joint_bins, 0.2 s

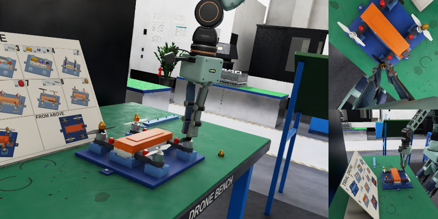R joints -40 26 -14 113 9 42 -40, 425 210 92, 1 0 -100, 87 -49 1, 15. Torso joints 345. Base. Camera 109 888 287, 50 -84 -21, -84 -53 13

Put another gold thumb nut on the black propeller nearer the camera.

108 131 103 128 147 130 198 20 128 128 128 128
